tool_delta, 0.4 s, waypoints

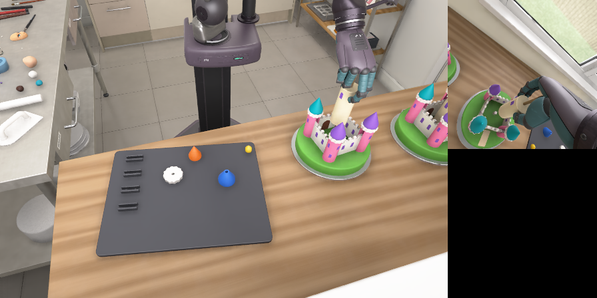R 293 459 575, 0 100 0, 21 0 -98, 34, tips 15 21 124, 24 69 126, 6 70 126, -10 42 56, -22 42 51. Camera 678, -1 76 65, 100 1 0

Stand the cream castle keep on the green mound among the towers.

R511496545500501496486t502523494i498487497m500489497r500500500l500500500
